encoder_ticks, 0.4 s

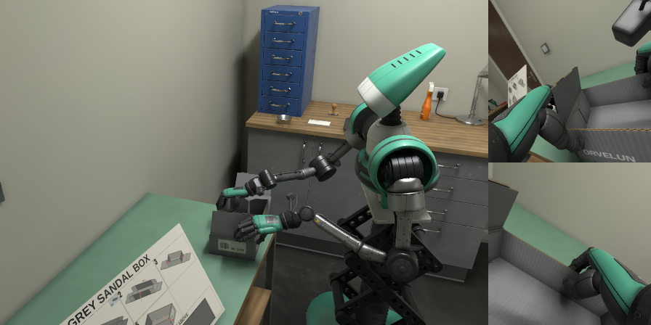R joints 39 10 -47 86 -8 -57 60, 615 28 59, 35 20 -91, 93 -4 35, 0, tips 16 41 122, 22 53 126, 6 51 125, -13 49 122, -28 50 110. L joints -4 21 -12 126 -20 -51 53, 507 208 89, 56 -7 -83, -80 -31 -51, 80, tips 13 3 124, 21 -92 125, 4 -91 125, -12 -92 121, -27 -91 109. Torso joints 263. Base. Camera 438 1374 926, 7 -90 -43, -100 -8 2
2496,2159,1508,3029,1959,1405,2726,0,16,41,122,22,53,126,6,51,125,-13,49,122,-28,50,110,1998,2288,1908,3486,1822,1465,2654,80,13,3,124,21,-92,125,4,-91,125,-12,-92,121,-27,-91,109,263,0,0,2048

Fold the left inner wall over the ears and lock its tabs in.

2491,2156,1504,3014,1955,1410,2732,0,19,68,108,19,32,116,5,42,120,-12,44,120,-27,48,109,2019,2372,1893,3478,1900,1504,2594,66,19,-5,126,21,-93,125,4,-93,125,-12,-94,121,-28,-95,107,263,0,0,2048
